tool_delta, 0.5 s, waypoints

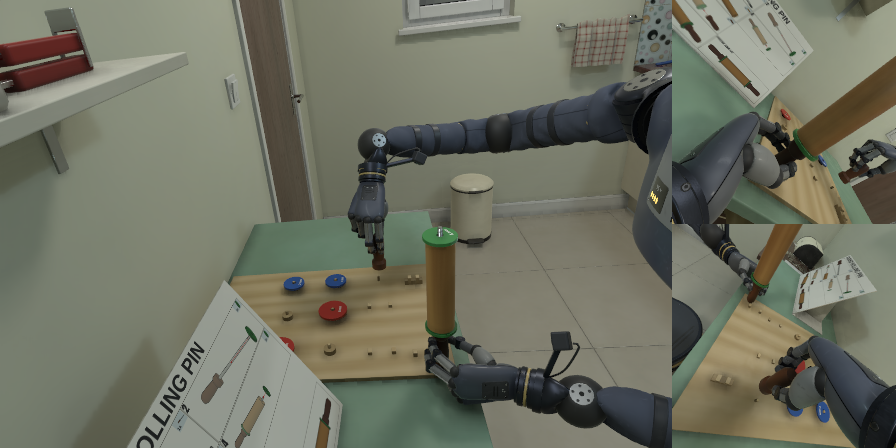R 35 508 872, 0 100 0, -27 0 -96, 18, tips 14 29 125, 24 61 126, 6 63 125, -10 40 58, -21 40 53. L 120 567 610, -41 6 91, 91 2 41, 18, tips 16 -28 124, 24 -61 125, 7 -62 125, -10 -43 56, -22 -42 50. Base. Camera 629, -5 45 89, 99 11 0

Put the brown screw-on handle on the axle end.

R536570411500500458485t503516496i498490497m500495498r500501499l500502498 L498499500500499500485t499483495i498508498m499508497r500500500l500500500 B500500500
